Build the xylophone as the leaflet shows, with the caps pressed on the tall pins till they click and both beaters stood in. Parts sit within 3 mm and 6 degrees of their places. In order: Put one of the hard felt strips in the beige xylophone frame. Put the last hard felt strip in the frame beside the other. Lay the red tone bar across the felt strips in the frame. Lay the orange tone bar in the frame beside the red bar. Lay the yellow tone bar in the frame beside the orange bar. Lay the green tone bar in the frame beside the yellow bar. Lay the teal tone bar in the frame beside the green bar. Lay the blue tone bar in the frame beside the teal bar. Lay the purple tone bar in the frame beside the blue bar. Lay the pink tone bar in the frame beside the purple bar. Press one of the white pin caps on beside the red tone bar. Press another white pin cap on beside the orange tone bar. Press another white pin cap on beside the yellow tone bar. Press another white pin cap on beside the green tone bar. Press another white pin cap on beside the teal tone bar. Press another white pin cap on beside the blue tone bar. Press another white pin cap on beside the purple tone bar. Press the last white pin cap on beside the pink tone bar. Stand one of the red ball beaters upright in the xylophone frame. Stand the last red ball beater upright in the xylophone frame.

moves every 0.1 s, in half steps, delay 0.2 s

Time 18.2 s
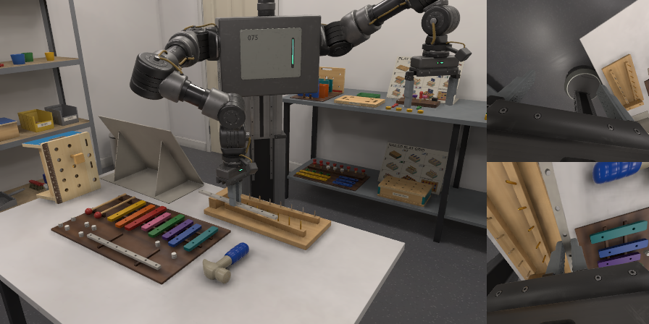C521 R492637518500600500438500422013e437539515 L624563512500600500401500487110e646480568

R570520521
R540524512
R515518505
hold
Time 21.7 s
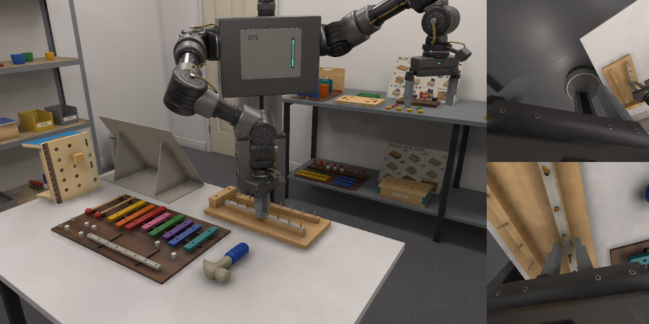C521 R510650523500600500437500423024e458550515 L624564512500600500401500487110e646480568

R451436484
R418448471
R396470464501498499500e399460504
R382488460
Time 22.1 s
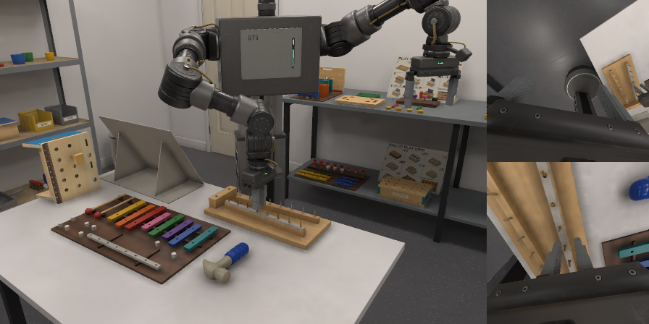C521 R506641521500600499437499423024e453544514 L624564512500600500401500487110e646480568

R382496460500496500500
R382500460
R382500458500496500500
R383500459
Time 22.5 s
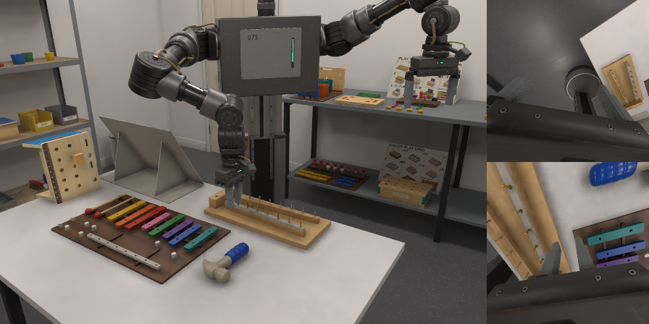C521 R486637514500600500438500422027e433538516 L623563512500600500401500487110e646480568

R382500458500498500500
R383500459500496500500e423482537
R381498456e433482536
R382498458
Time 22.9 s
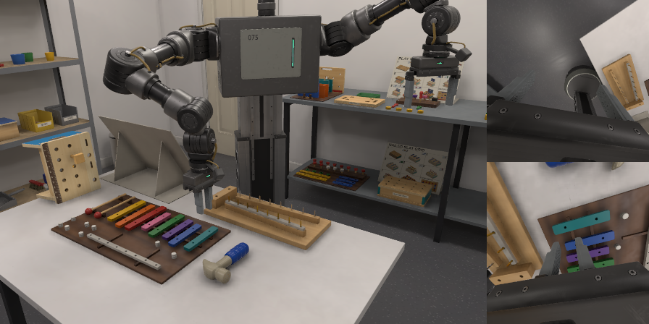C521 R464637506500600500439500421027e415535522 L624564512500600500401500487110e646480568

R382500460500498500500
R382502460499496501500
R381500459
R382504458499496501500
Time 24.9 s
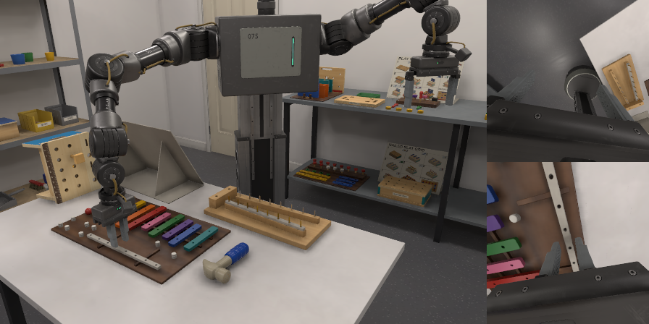C521 R408651486500600500443500418027e398540533 L624563512500600500401500487110e646479568

R500522500
R499510501
hold
R500500500
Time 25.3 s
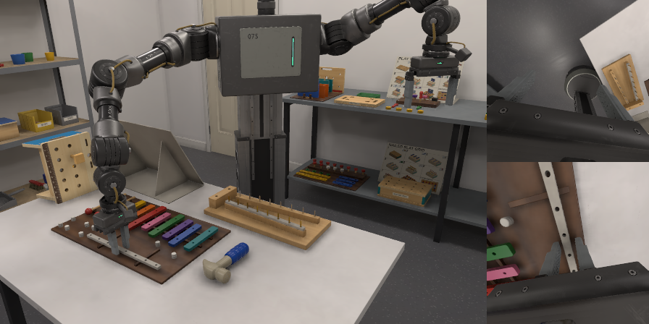C521 R408656486500600500444500417027e401545532 L624564512500600500401500487110e646479568

R500500500500500500473
hold
hold
hold
hold
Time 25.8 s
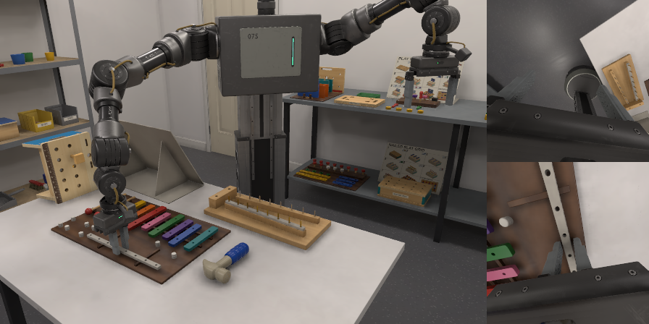C521 R408657486500600500444500417022e401545532 L624563512500600500401500487110e646479568

hold
R500480500
R504458502
R517426507
R534412518e471434507
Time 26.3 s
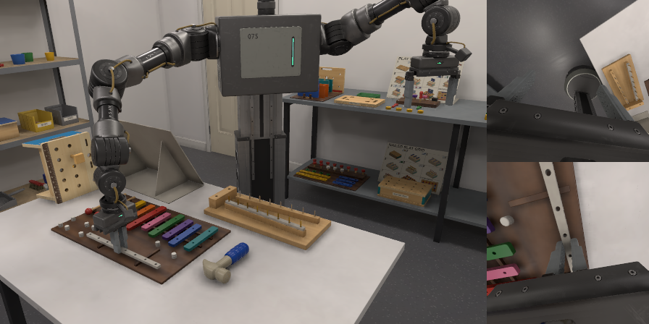C521 R408655486500600500444500417013e401544532 L624564512500600500401500487110e646479568

R565418531
R591440542
R609466550
R615486551
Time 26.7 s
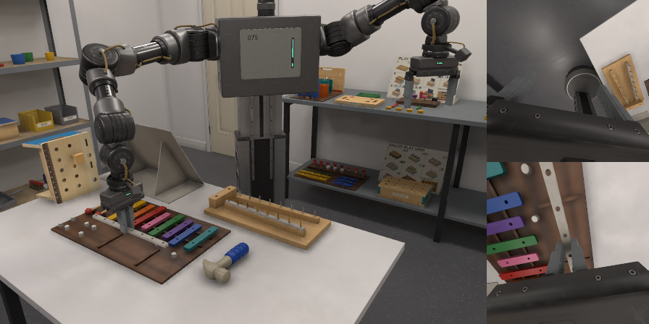C521 R416640490500600499444499417013e395534534 L624563512500600500401500487110e646480568

R620498554
R620500554
R620500557
R617500554e565508458
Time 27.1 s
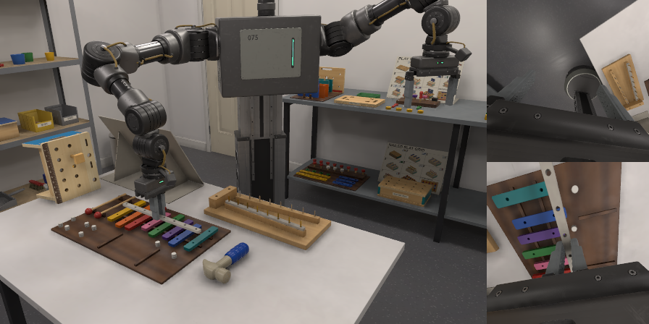C521 R438637500500600500444500417013e398532532 L624563512500600500401500487110e646480568

R619502555
R620500554500498500500
R619500555
R620500554
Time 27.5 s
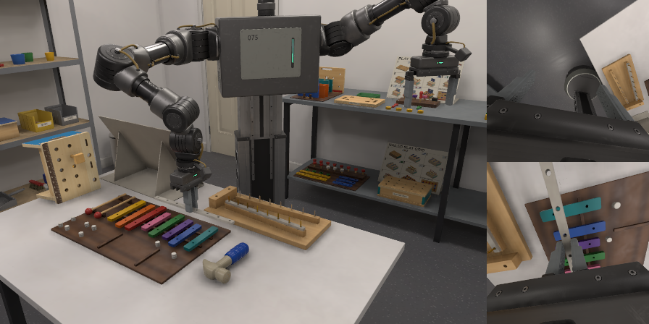C521 R460637510500600500444499417013e409534525 L624563512500600500401500487110e646480568

R617500554
R617500554
R617500554e621512473
R619500555
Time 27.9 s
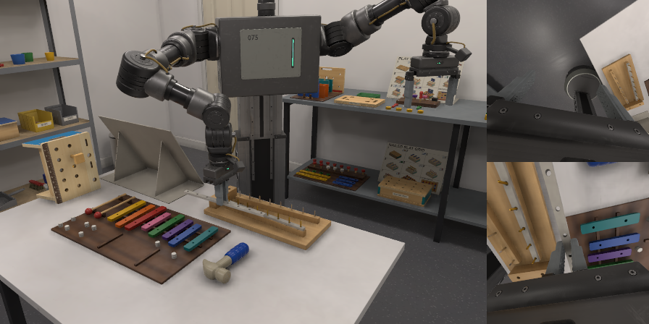C521 R482637520500600499444499417013e427537517 L624564512500600500401500487110e646480568

R617500554
R617502554501498499500
R609508550
R595512544
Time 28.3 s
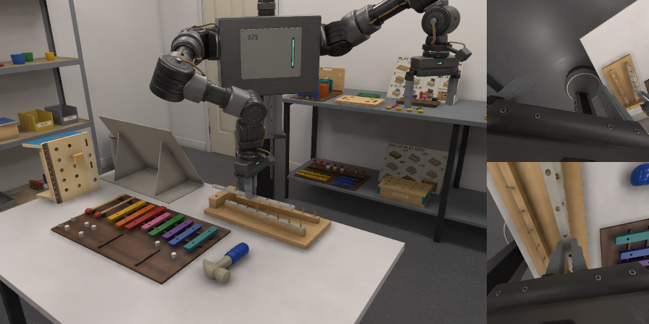C521 R504637530500600499444499417013e450540513 L624564512500600500401500487110e646479568

R568520531
R539522516
R514518506
hold
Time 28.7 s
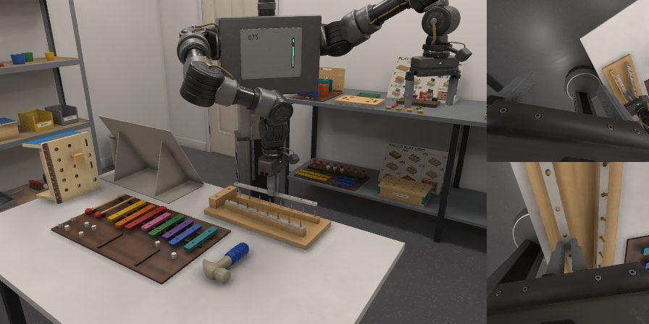C521 R521640538500600500445500416013e470545515 L624564512500600500401500487110e646479568

hold
hold
hold
hold
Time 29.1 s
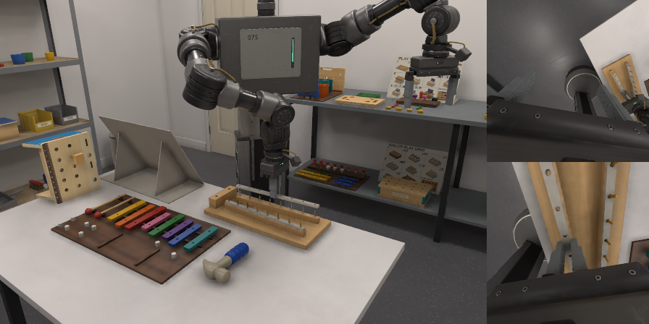C521 R521642538500600500445500416013e472547516 L623563512500600500401500487110e646479568

R499502499
R499506499
R500510500
R500512500
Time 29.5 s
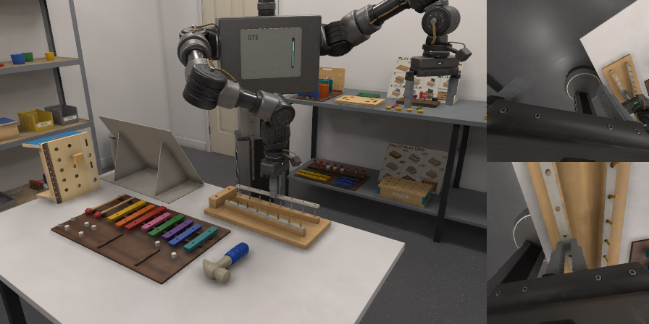C521 R521642538500600500445500416013e471547516 L624564512500600500401500487110e646480568

R500512500
R500512500
R499512501
R499512501
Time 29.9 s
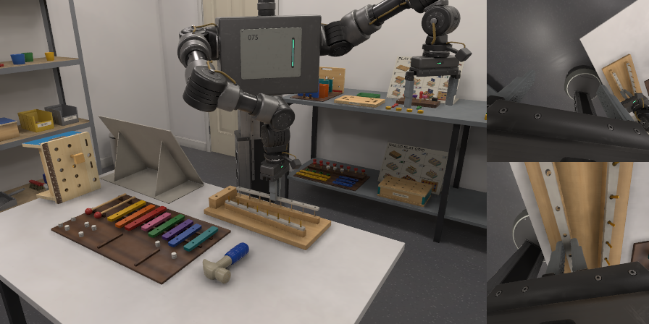C521 R522644538500600500445500416013e471548516 L624564512500600500401500487110e646480568

R500512500
R500512500
R500512500
R500512500
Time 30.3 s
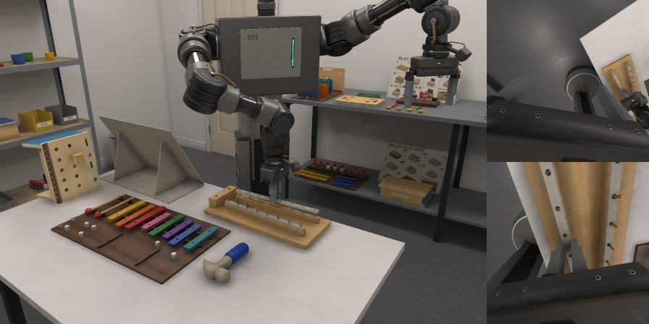C521 R521647538500600500445500416013e471550517 L624563512500600500401500487110e646480568

R500512500
R500512500
R500512500
R500510500
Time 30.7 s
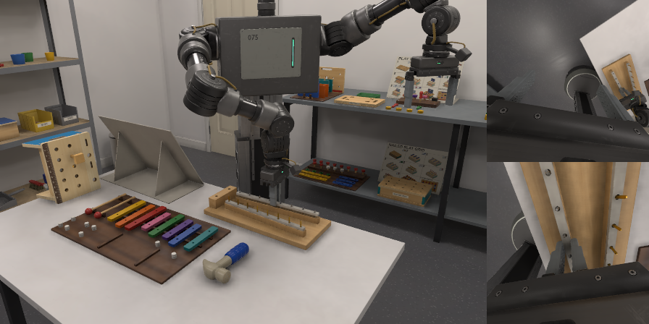C521 R521649538500600500445500416013e471552517 L624564512500600500401500487110e646480568

hold
hold
hold
R499500501500500500511
hold
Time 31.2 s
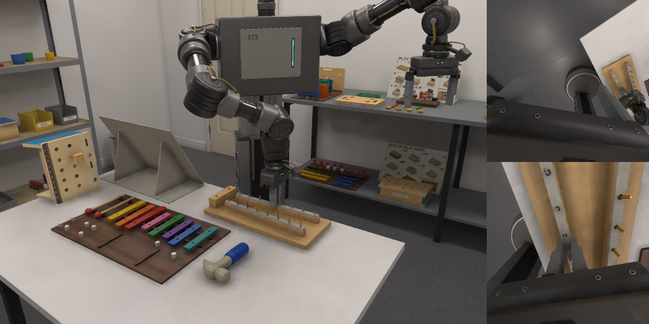C521 R521650538500600500445500416013e472553517 L624563512500600500401500487110e646479568

hold
R500500500
R500490500
R500472500
R486450499500504500506
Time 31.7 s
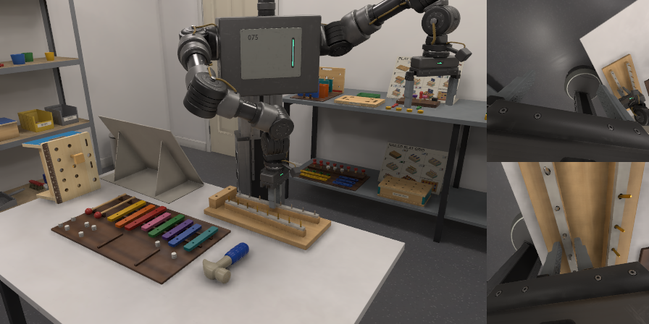C521 R521650538500600500445500416024e471553517 L624564512500600500401500487110e646480568

R460436498500510500500
R432440496500520500500e437450481
R411460496501532501500
R403482496501540501500
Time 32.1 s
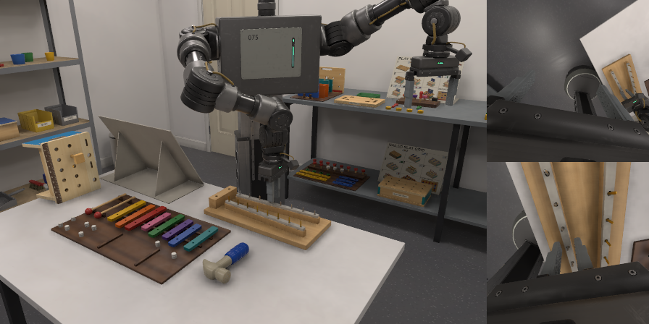C521 R519643538500600500443500418024e468548516 L624564512500600500401500487110e646480568

R400494496501542501500
R403498496500542500500
R403500496500544500500
R404500497500544500500
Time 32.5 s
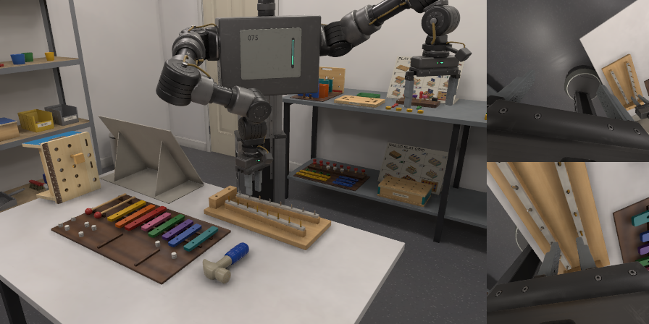C521 R502637537500600500426500433030e452543514 L624563512500600500401500487110e646480568

R403500496500544500500
R403500496500544500500
R404500494500544500500e400488535
R403500496501542501500
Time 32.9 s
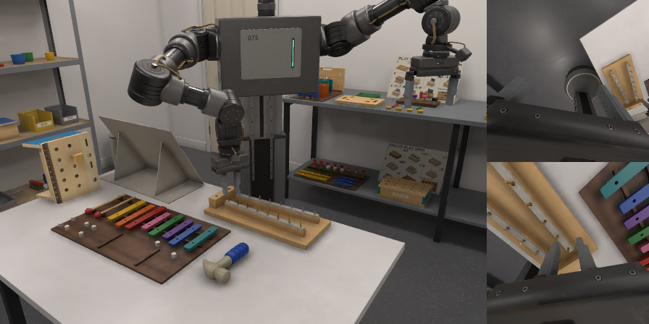C521 R486637536500600500411500453030e431543517 L624564512500600500401500487110e646480568

R403500496501542501500
R404500497500542500500
R403500496500544500500
R404500494500544500500
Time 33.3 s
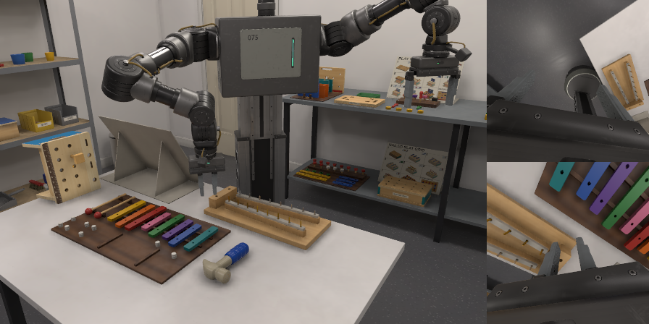C521 R465637535500600500401500483030e412541524 L624564512500600500401500487110e646480568

R404500494500544500500
R405500496499544501500e418482570
R403500496499544501500e425478572
R404504494500542500500
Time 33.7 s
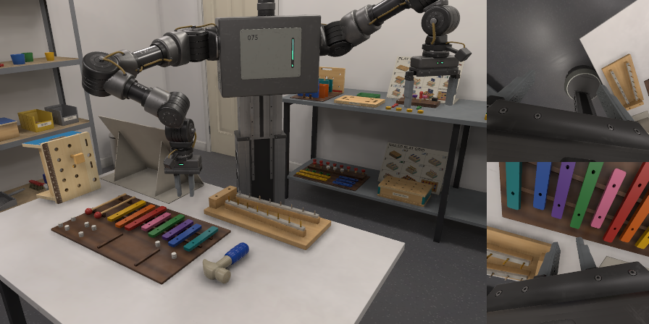C521 R447637534500600500401500512030e393539537 L623563512500600500401500487110e646480568

R404508494500542500500
R408522496500540500500
R414542496500536500500
R434554498500526500500
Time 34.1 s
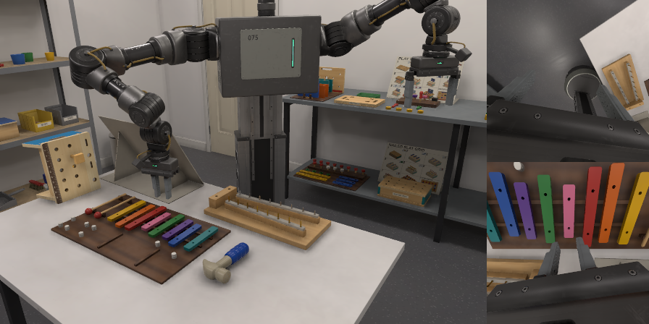C521 R431638533500600500407500536030e380536551 L624564512500600500401500487110e646480568

R460552498499514501500
R483536499499506501500
R497518500
hold
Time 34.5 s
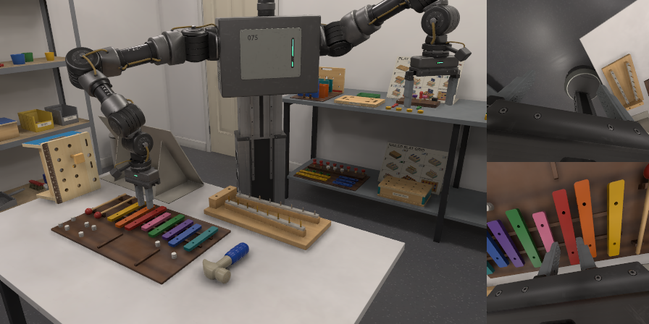C521 R416647533500600500417500556030e375538558 L623563512500600500401500487110e646480568

R500500500500500500500
R500500500
hold
hold
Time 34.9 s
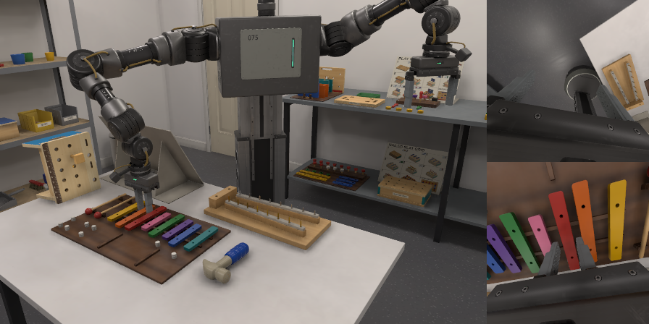C521 R415649533500600500417500556030e376539558 L624563512500600500401500487110e646480568

hold
R503508500
R503516500
R503530500
R500534500
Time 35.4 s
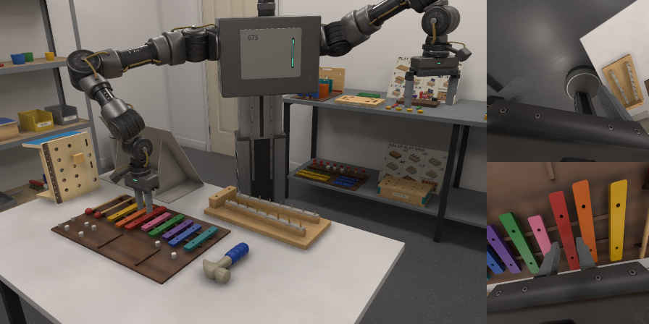C521 R416650532500600500417500556030e376540558 L624563512500600500401500487110e646480568

R500532500
R500522500
hold
hold
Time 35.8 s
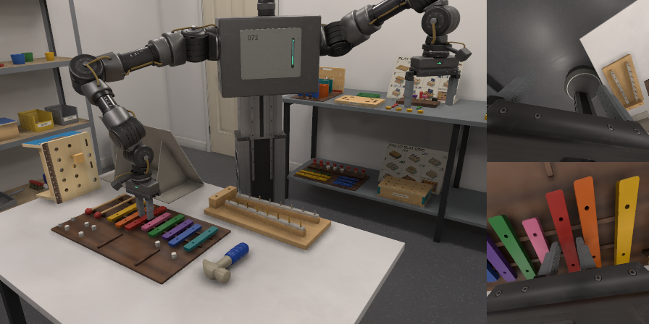C521 R416655532500600500417500556030e378543556 L624564512500600500401500487110e646480568

hold
R500500500500500500470
hold
hold
hold
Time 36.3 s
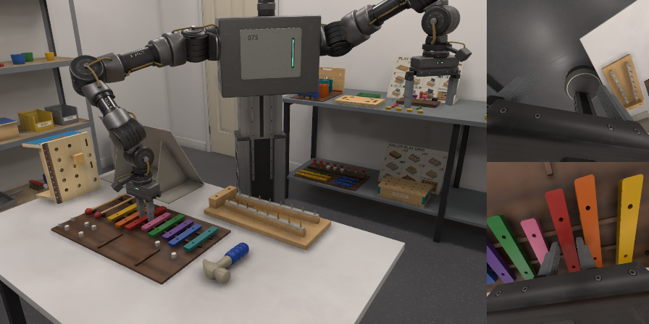C521 R416657532500600500417500556030e378544556 L624563512500600500401500487110e646480568

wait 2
R500482500
R503460500e491474505
R514430498
R531416496
